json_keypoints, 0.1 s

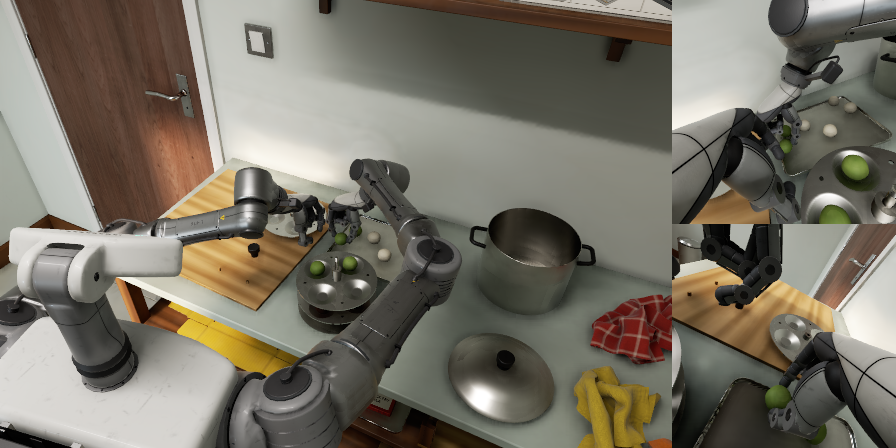R 762 -116 862, -14 5 -99, 32 95 0, 16, tips 15 27 134, 17 73 135, 7 47 76, -11 44 68. L 645 -84 951, -6 -33 -94, -99 17 0, 18, tips 16 -27 122, 18 -75 124, 7 -47 78, -11 -44 70. Base. Camera -237 -385 1768, 74 21 -64, 27 -96 -1
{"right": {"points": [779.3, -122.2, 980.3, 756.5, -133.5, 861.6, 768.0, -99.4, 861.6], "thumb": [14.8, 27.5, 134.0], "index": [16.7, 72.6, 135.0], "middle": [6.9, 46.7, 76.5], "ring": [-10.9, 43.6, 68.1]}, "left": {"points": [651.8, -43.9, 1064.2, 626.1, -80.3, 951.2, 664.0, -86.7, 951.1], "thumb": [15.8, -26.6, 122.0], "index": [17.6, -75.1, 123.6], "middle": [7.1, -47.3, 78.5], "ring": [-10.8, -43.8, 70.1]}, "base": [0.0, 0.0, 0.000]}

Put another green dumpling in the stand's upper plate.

{"right": {"points": [758.8, -123.5, 1011.9, 738.4, -128.4, 893.3, 744.4, -108.3, 893.2], "thumb": [14.7, 31.3, 133.2], "index": [16.7, 69.0, 134.3], "middle": [6.7, 47.3, 74.4], "ring": [-10.9, 44.1, 65.9]}, "left": {"points": [689.0, -14.1, 1061.2, 668.9, -53.6, 948.0, 707.6, -54.5, 948.1], "thumb": [15.7, -27.1, 122.1], "index": [17.6, -75.2, 123.5], "middle": [7.1, -47.4, 78.8], "ring": [-10.8, -43.8, 70.5]}}
